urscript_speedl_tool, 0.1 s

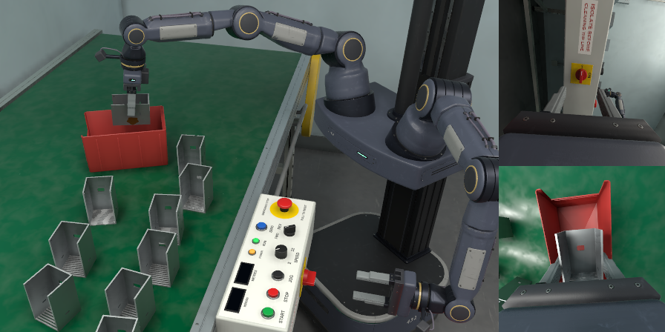R -336 739 1382, -14 99 -2, -17 0 99, 68. L 269 957 890, -97 0 23, 0 -100 -2, 60. Camera 1659, 0 57 82, 100 -1 0

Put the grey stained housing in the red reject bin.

speedl(in_tool([-0.019, -0.003, 0.174, 0.02, -0.08, 0.01]), a=5) # right
rq_move(121) # right
speedl(in_tool([0.000, 0.000, 0.000, 0.00, 0.00, 0.00]), a=5) # left
rq_move(116) # left
